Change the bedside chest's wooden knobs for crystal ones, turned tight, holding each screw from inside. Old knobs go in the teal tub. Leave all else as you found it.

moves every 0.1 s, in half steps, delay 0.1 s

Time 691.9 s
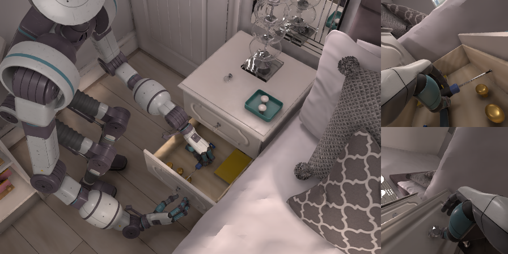C555 R477915441565501576570462440048t513523652i534591655m509591654e349851439 L505910487520597483423526558025t521466653i533423654m509420654e396851594

R484494516t506494501
R487486514t508498501
R491480509t509501501
R496478505t509505501e479496507
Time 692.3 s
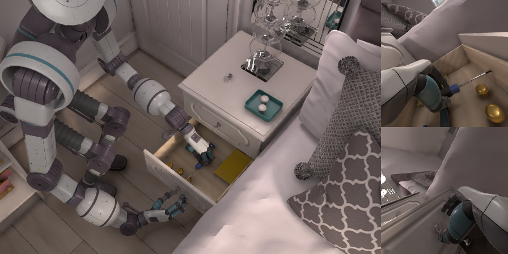C555 R474913444565501576571462440055t518516653i534591655m509591654e345850440 L505910487520597483423526558025t521466653i533423654m509420654e396851594

R503478496t507507501e487498505
R508480493t505510500
R513486486t502512499
R516492484t500513499
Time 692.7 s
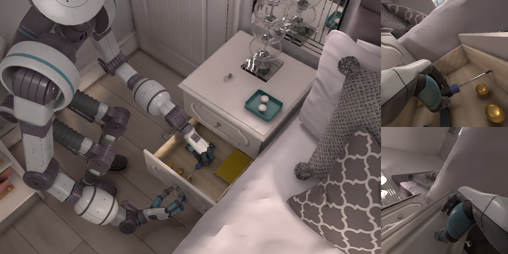C555 R476908443565500576571462440052t529520654i534591655m509591654e343850440 L505910487520597483423526558025t521466653i533423654m509420654e396851594

R518500483t496512499
R516508484t493511498
R515516485t491510498 Lt505462485i498517494
R510524492t490502499
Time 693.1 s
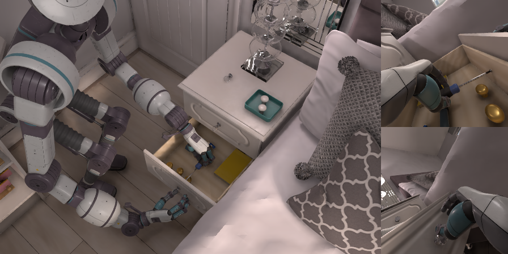C555 R479910439565500576571463440037t525534652i534591655m509591654e346850438 L505910487520597483423526558025t521466653i533423654m509420654e396851594

R503526498t491497500
R497524504t493493501
R493520508t496491501
R488516511t499489502
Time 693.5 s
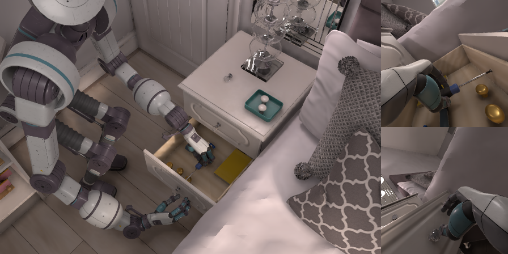C555 R479914440565500576570462440039t516532652i534591655m509591654e350851438 L505910487520597483423526558025t521467653i533423654m509420654e396851594

R484510516t502489502
R482504517t504489502
R482494517t507490501
R484488516t510490501
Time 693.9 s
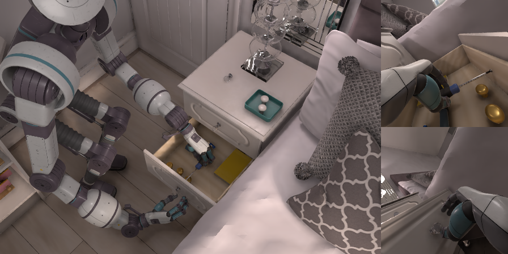C555 R476914442565501576570462440042t510529652i534591655m509591654e348851440 L505910487520597483423526558025t521467653i533423654m509420654e396851594

R487488514t513489502
Rt517489502
R497492506t519494502
Rt513501501
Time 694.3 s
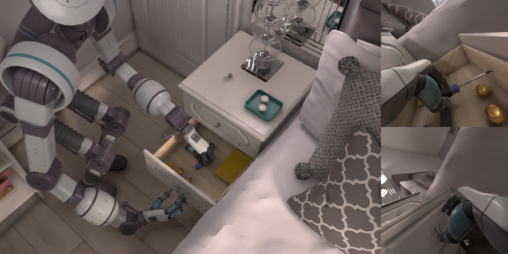C555 R474913444565501576570462440056t524515654i534591655m509591654e345850441 L505910487520597483423526558025t521467653i533423654m509420654e396851594

Rt505500500i500499500
R495504503t496502499i500496500m500496500
R489508509t493503499i500495500m500495500
R483510511t494502500i500495500m501495500
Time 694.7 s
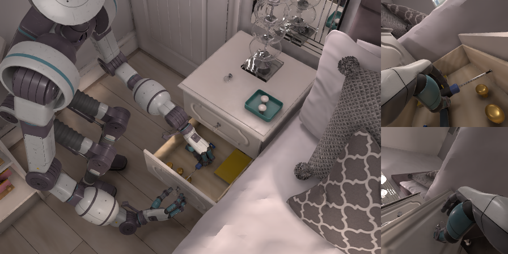C555 R473914445565500576570462440051t525517653i534588655m509588654e344850441 L505910487520597483423526558025t521467653i533423654m509420654e396851594

R484508513t497500500i500495500m501495500
R486506512i500495500m500495500
R489506509t499500500i500495500m500495500
R493504504i500495500m500495500
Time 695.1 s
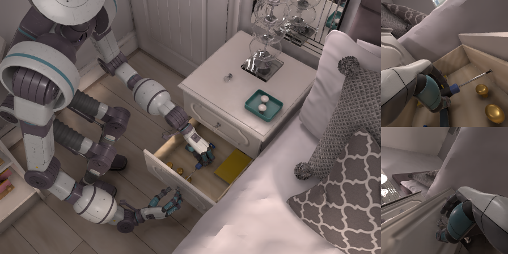C555 R470915447565500576570462440044t522517653i534581655m509581654e343850443 L505910487520597483423526558025t521467653i533423654m509420654e396851594

R498500501501500502500i500495500m500495500
Ri500494500m500495500
R500500500500500500500i499500500m500498500
R498502501499500498500t500510499i499497499m500498499
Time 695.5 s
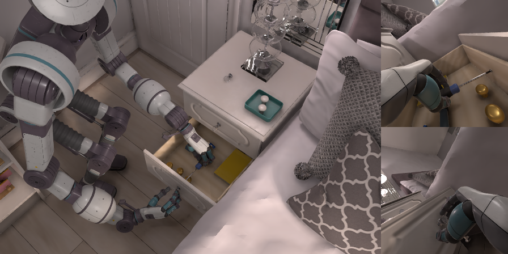C555 R470915447565501576570463440040t521518653i534578655m509578655e342850443 L505910487520597483423526558025t521467653i533423654m509420654e396851594

Rt501523497i498491497m499492496
Rt503534492i498484494m499486493
Rt503533490i498482493m499483492
R497502502t502523492
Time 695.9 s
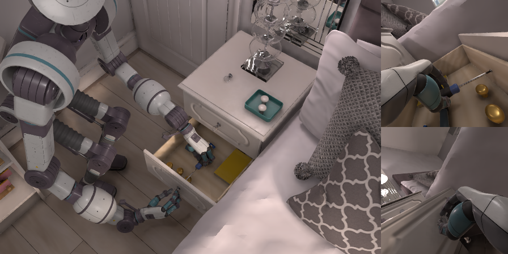C555 R471915447565500576570462440017t522538651i534575654m509575653e343850443 L505910487520597483423526558025t521467653i533423654m509420654e396851594

R497502502508500510500t502526491i497480493m498481492
R497502502518500520500i496480493m498480492
R497502502523500529500t503526491
R497502502524500530500e458486491
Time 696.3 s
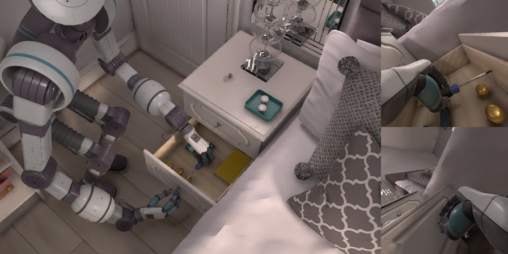C555 R470915447565500576574477437015t520538651i534573654m507574654e338848441 L505910487520597483423526558025t521467653i533423654m509420654e396851594

R497504502525500529500t506527490i496482493
R497504502525500529500
R497506504525500532500
R497506504525500532500
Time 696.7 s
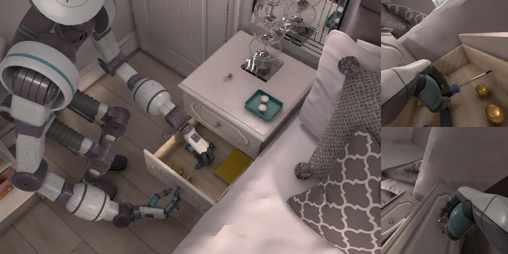C555 R471914447565500576576507435014t515538650i535570654m508574654e331845436 L505910487520597483423526558025t521467653i533423654m509420654e396851594

R495506503521502525500t512528491m500480491
R495506503515500519500
R496506505510500515500t515528490
R496506505510500513500
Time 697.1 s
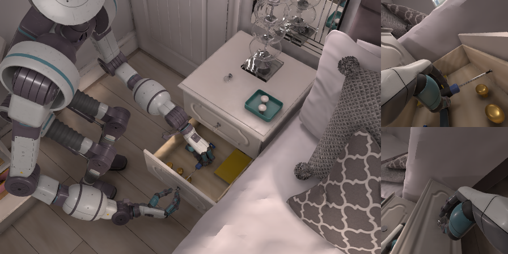C555 R471915447565500576574522436014t514538651i535570653m510575655e328843430 L505910487520597483423526558025t521467653i533423654m509420654e396851594

R496504505509500511500
R496504505510500513500t517528490m497478489
R496504505510498513500
R500500500498500497500
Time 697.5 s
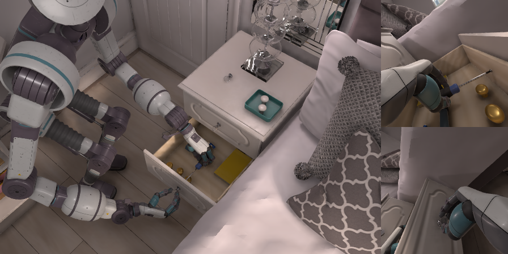C555 R471914446565500576572530438014t514538651i534569653m509575655e327841426 L505910487520597483423526558025t521467653i533423654m509420654e396851594

Rt519528490
hold
hold
Rt519529489i496485494
hold
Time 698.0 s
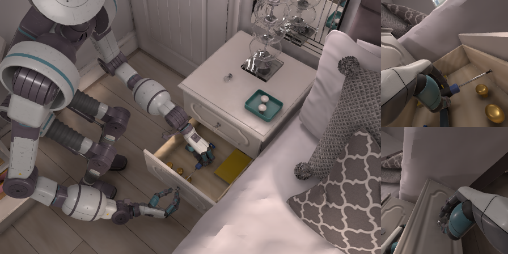C555 R471914446565500576573525437014t515538651i534569653m509574655e327842429 L505910487520597483423526558025t521467653i533423654m509420654e396851594

Rt520529489e503492473
Re508488452
Rt521529488i496484493m499478488e509486447
Re510486449
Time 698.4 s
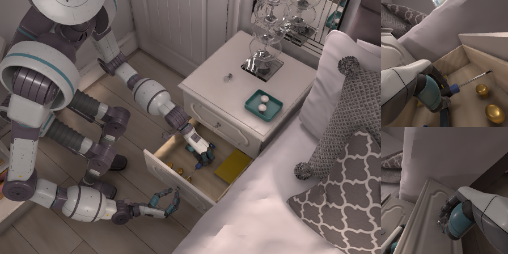C555 R471914446565500576573525437014t517538651i534570654m509574655e329840422 L505910487520597483423526558025t521467653i533423654m509420654e396851594

Re513486449
Re515484448
Rt520531488m494477487e518484449 L499498498
Re518484449
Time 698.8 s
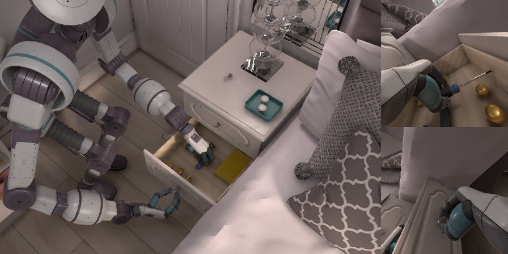C555 R471915446566500576573525437015t519537651i535570654m513574655e332837411 L505910487520597483423526558025t521467653i533423654m509420654e396851594

Re520484450
Re523482451
Re527482450
Re529482450
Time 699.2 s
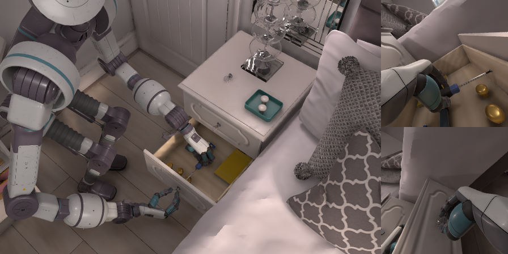C555 R471915446566500576573525437015t520537651i535570654m512574655e337834402 L505910487520597483423526558025t521467653i533423654m509420654e396851594

Re532480450
Re536480453
Re538480454
R501498502502500503500 L504496503
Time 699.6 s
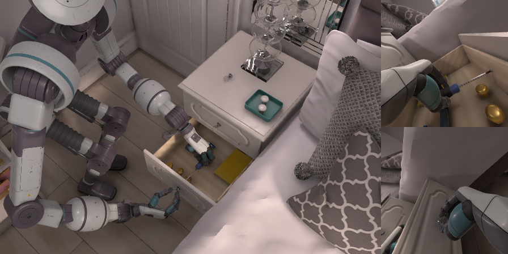C555 R471915446566500575573525436015t520537651i535570654m512574655e345831392 L505910487520597483423526558025t521467653i533423654m509420654e396851594

R501498502503500505500e509490483 L508488510502500499500
L508466510505500497500
Rt520531488m495476486 L500444504510498497500
L495424498513496495500
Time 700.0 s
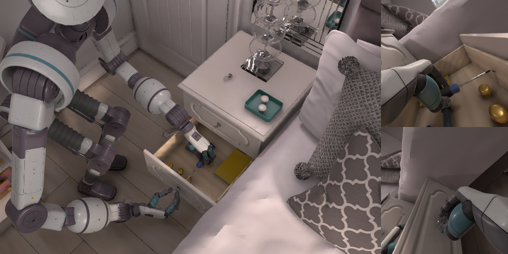C555 R471915446565500576573526437015t520537651i535570654m512574655e347830390 L506905488521597486424526559025t522467653i533423654m509420654e396850595

R501498502501500502500m498478488 L494410497512498493500
Rt503526490i496482493m504484493 L495404498507498492500
Rt487511496i497483494m503486495 L496402500502500492500
R497496511 L493408495497502490500
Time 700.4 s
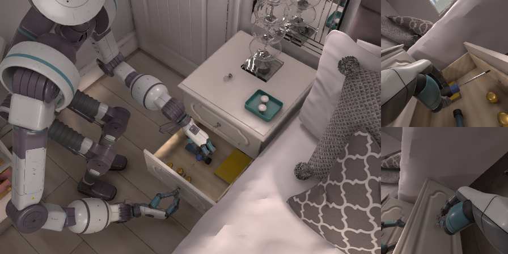C555 R471915445566501575573526436000t541557645i534567653m509566652e347830390 L505886488527596492424526559025t522467653i533423654m509420654e394851593

R500494516m499486493 L491418489492504490500
R503494521i495483493m499486493 L488446482490504494500
R507494526 L489472476487506498500
R510494531 L492490482
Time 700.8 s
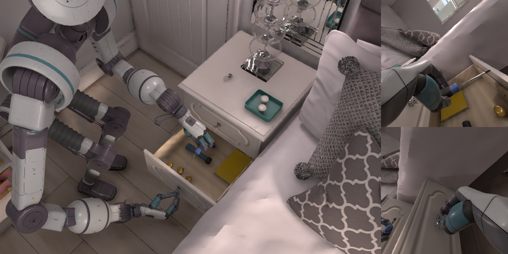C555 R472915446566501575572526436000t540557645i534567654m508565652e347830391 L503872485531594486427533560025t522467653i533423654m509420654e394851594

R512496534t487510496 L496496493496502500500
R518496540
R521496546t487514495i496479492m500482492
R525496550
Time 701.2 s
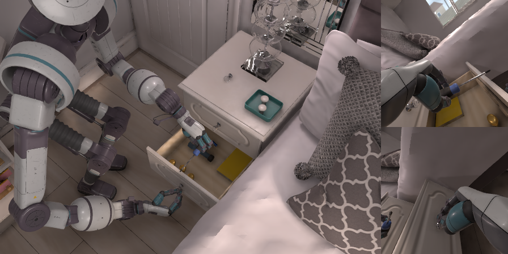C555 R477915451566501575572526436000t540556646i536567655m507565653e349833394 L503871483531594483428535560025t522467653i533423654m509420654e394851594

R530496554
R535494563t486518493i488479492m498481491
R538492568i488479492
R541492573i491477490
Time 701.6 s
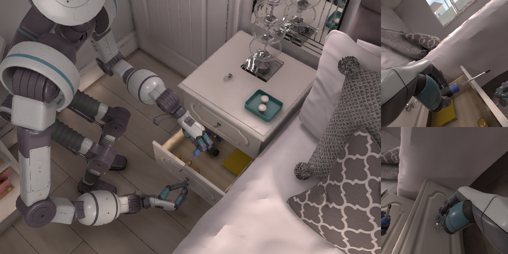C555 R485915460566501575572526436000t539557647i531567656m509563654e353838401 L503871483531594483428535560025t522467653i533423654m509420654e394851594

R544494576i497475489
R545494578
R545492578i493476490
R545492578
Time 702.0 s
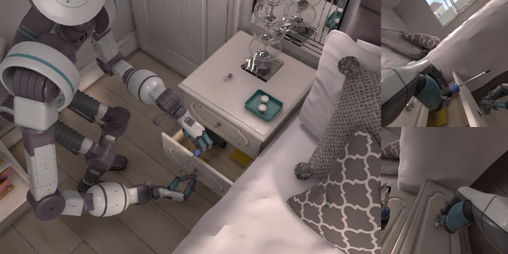C555 R494916471566501575572526436000t540557647i535566656m509563654e359844411 L503871483531594483428535560025t522467653i533423654m509420654e394851594

R545492578 Lt503462485
R543492577
R541492573
R536492569
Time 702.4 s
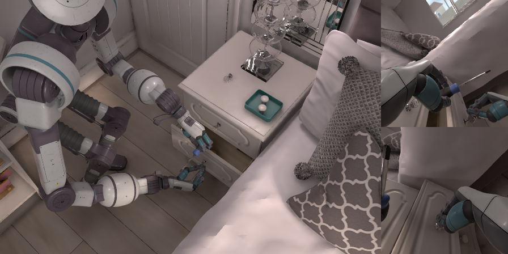C555 R504916483566501575572526436000t540557647i534567656m509563654e366849421 L503871483531594483428535560025t521467653i533423654m509420654e394851594

R533492564
R528492558
R525492553
R519492547
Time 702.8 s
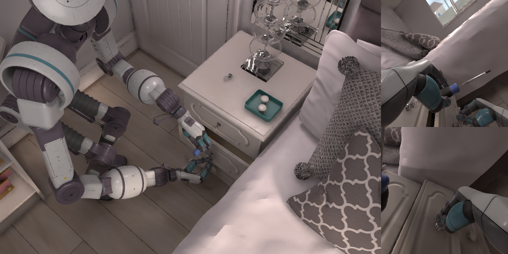C555 R512916492566501575572526436000t540557647i534566656m509563654e371851429 L503871483531594483428535560025t521467653i533423654m509420654e394851594

R515492544
R510492538
R508492535
R506492531
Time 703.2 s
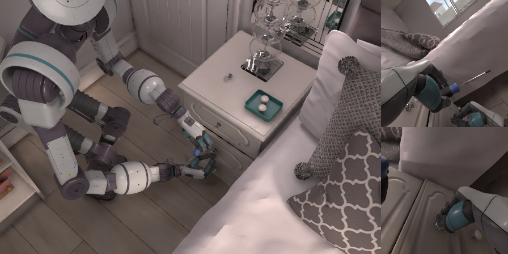C555 R516916496566501575572526436000t540557647i534566656m509563654e374852433 L503871483531594483428535560025t521467653i533423654m509420654e394851594

R505492529
R501492527
R500492525
R500492525
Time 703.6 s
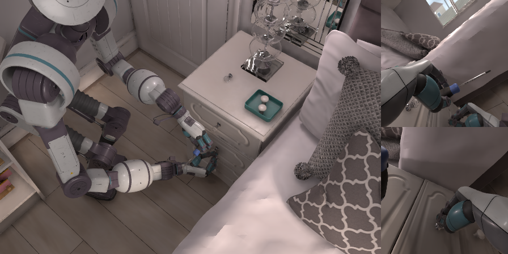C555 R517916498566501575572526436000t540557647i534566656m509563654e375853434 L503871483531594483428535560025t521467653i533423654m509420654e394851594

R500492525
R499492523
R498492522
R498492522
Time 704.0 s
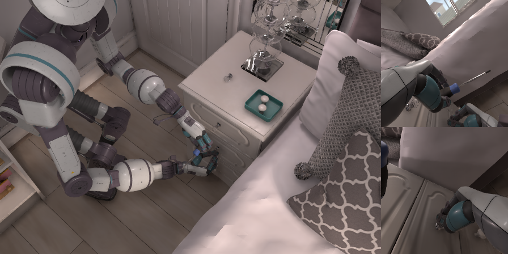C555 R518916499566501575572526436000t540557647i534566656m509563654e376853435 L503871483531594483428535560025t521467653i533423654m509420654e394851594

R498492522
R498492522
R498492522
R499492523
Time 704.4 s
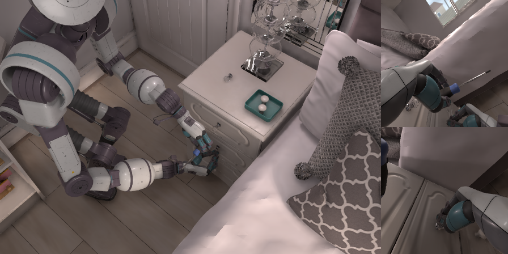C555 R519916499566501575572526436000t540556647i534566656m509562654e377853436 L503871483531594483428535560025t521467653i533423654m509420654e394851594

R500492525
hold
R500492525
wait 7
R500498500500500500500
hold
Rt487520491i494476489m497483490
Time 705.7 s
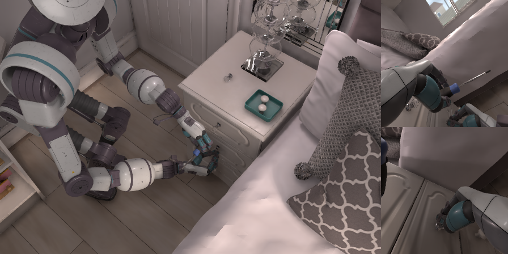C555 R519916499566501575572526436000t539556648i533566656m509559653e377853436 L503871484531594483428535560025t521467653i533423654m509420654e394851594

Rt488521491 L498500501
hold
R500498500500500500500m497485491 L498498501
Rt488520490i493476490
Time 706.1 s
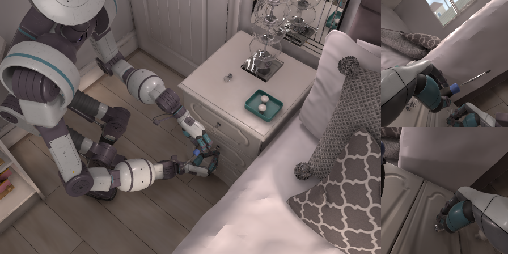C555 R519916499566501575572526436000t539556648i535566656m509558653e377853436 L503871484531594483428535560025t521467653i533423654m509420654e394851594

Ri493477490
Rt488519489
Rt491518490i493479491
R492494514502498499500t490512493i494489496m499495495 Lt502462485
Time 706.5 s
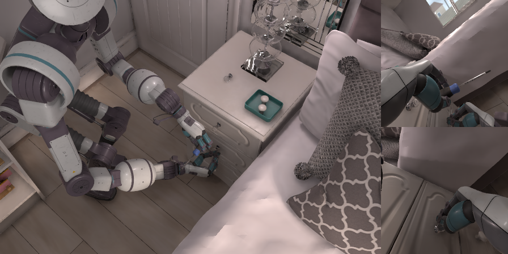C555 R520916498567501574572526435000t539553648i536564655m508555652e378853436 L503871484531594483428535560025t521467653i533423654m509420654e394851594

R490490528503496501500t487494500i494507501m501515501
R491488533t485473503i496529503m501529502
R493490524502498499500t484464506i500528502m500532504
Rt486461507i499521501m499524501
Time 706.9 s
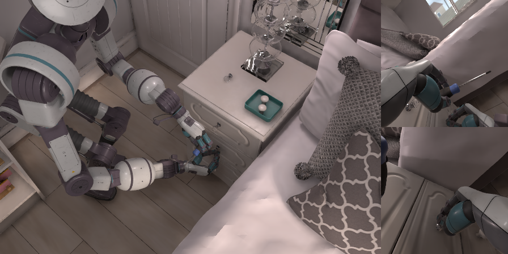C555 R519914501566500575573527437017t534542648i534581658m510577654e376853437 L502871483531593483428535560025t521467653i533423654m509420654e394850594

Rt489483502i499511499m499511500
R503500501499500498500t496499500i500504498m499502499
R500500500t499505500i500500498m500499500
R484500488498498497500t501506500
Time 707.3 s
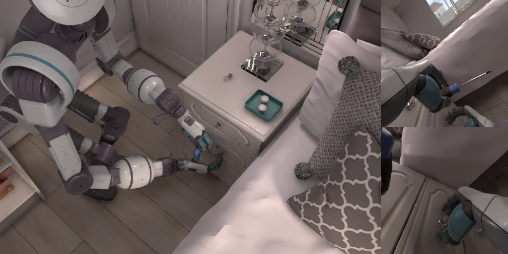C555 R519915503566500575573526437055t521519652i533595656m509593654e377853438 L502871484531593483428535560025t521467653i533423654m509420654e394851594

R461500471497498495500i500498499
R447502470495498491500
R446502482493498488500t500501501
R464502493494498490500
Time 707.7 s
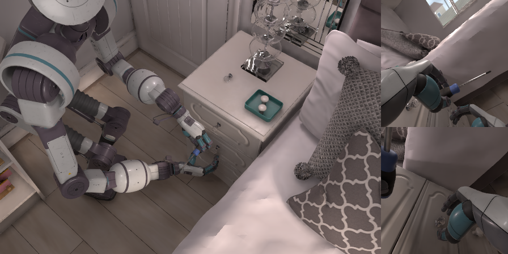C555 R510915498565500576575521437050t521522652i533593655m509592654e371852431 L502871484531593483428535560025t521467653i533423654m509420654e394851594

R486502499
Rt500501500i500499499
Rt500501500
hold
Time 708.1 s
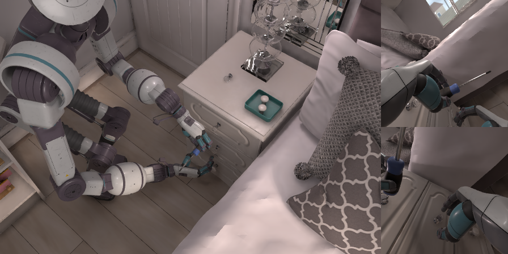C555 R507915498564499577576517437049t521523653i533592654m509592654e371852430 L502871484531593483428535560025t521467653i533423654m509420654e394851594

hold
hold
R499500503
hold
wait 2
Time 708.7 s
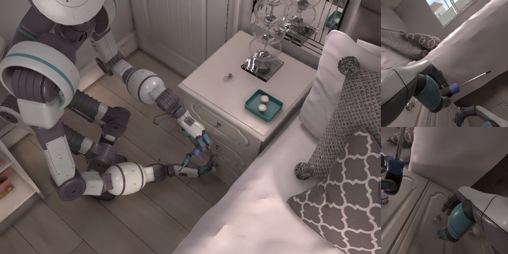C555 R507915498564499577576517437049t521523653i533592654m509592654e371852430 L502871484531593483428535560025t521467653i533423654m509420654e394851594

R500502500 L500502500
R500510500e497508502 L499508498e501508502
R497520499e492520507 L499520498e500518500
R496534500499500503500e490534506 L497534499e500532500
R498542501e494542506 L498544501e497540499
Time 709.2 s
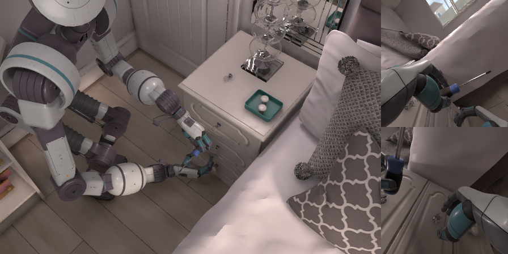C555 R507918498564499577576517437049t521523653i533592654m509592654e370855431 L502874483531594483428535560025t521467653i533423654m509420654e394854594

R498552501e499546507 L498552501e497544499
R500554500e504546507 L500552500e497544499
R500552500e503546505 L500550500e499544498
R500546500e500546504 L500546500e501544497
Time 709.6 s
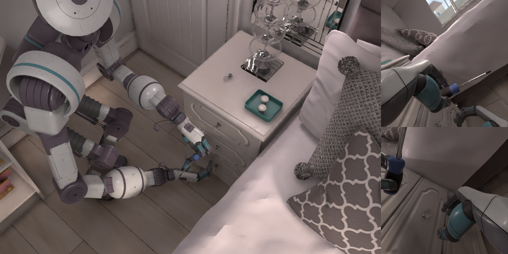C555 R506931498564500577576518437049t521523653i533592654m509592654e370865432 L502887484531594483428535560025t521467653i533423654m509420654e393863594

R500544500e497546502 L500542500e501544497
R500544500e497546502 L500542500e501546497
R500540500e496546500 L500540500e503546498
R500540500e496546500 L502540499e503546498
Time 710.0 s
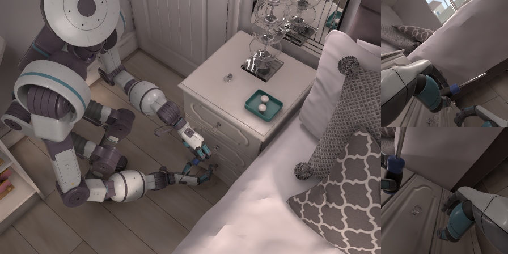C555 R506940498564500577576518437049t521523653i533592654m509592654e369875433 L502896484531594483428535560025t521467653i533423654m509420654e393873594

R500542500e496546500 L502540499e503546496
R500542500e497546499 L500542500e501546497
R502542499e497546499 L500542500e501546497
R502540499e496546500 L500540500e502546499
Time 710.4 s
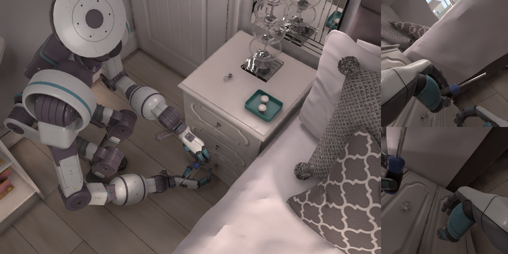C555 R507949498564500577575518437049t521523653i533592654m509592654e369885432 L502905484531594483428535560025t521467653i533423654m509420654e393883594

R500540500e497546499 L500540500e502546499
R500538500e497546499 L500538500e501546497
R502538499e498546501 L502538499e501546497
R502534499e496544500 L502532499e503544498
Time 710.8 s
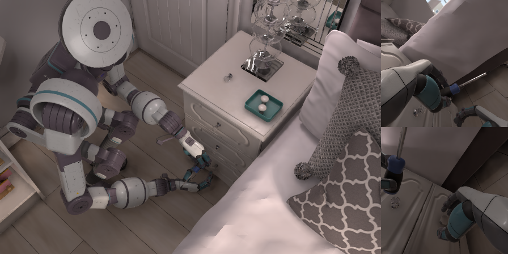C555 R507958498564500577575518437049t521523653i533592654m509592654e368895432 L502913483531593483428535560025t521467653i533423654m509420654e393893594

R502524499e493540499 L500524500e503540498
R502510499501500497500e494524501 L500512500e502524499
Re499508503 Le502508499
hold
